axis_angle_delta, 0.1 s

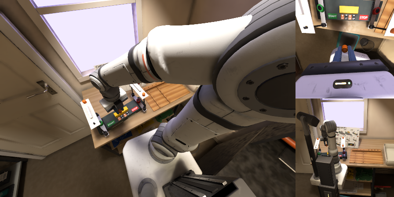R 286 158 320, 0 -1 -100, 36 -93 1, 19. Base. Head -23 54. Camera -9 121 776, 54 -23 -81, -39 -92 0

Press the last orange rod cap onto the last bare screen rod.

position: 0.6 5.8 0.1; rotation: 0.53 0.22 0.82 1.2; gripper: 0.0
base: 0.0 0.0 0.0
